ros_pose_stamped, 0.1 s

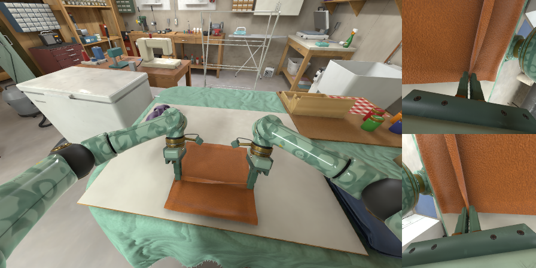R 453 -128 833, -46 11 -88, 89 1 -46, 4. L 452 136 832, -47 -11 -88, -88 0 47, 6. Base. Head 8 42. Camera 183 12 1299, 74 10 -67, 14 -99 0
right_pose: {position: {x: 0.4535, y: -0.1279, z: 0.8328}, orientation: {x: -0.691, y: -0.680, z: 0.129, w: 0.207}}
right_gripper: {position: 0.0041}
left_pose: {position: {x: 0.4522, y: 0.1356, z: 0.8316}, orientation: {x: 0.694, y: -0.676, z: -0.135, w: 0.208}}
left_gripper: {position: 0.0061}
base: {forward: 0.0000, left: 0.0000, turn_left: 0.000}
head: {pan: 0.140, tilt: 0.732}

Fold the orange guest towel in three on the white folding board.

right_pose: {position: {x: 0.4540, y: -0.1279, z: 0.8333}, orientation: {x: -0.691, y: -0.680, z: 0.130, w: 0.208}}
right_gripper: {position: 0.0102}
left_pose: {position: {x: 0.4527, y: 0.1355, z: 0.8310}, orientation: {x: 0.695, y: -0.675, z: -0.139, w: 0.206}}
left_gripper: {position: 0.0101}
head: {pan: 0.139, tilt: 0.731}
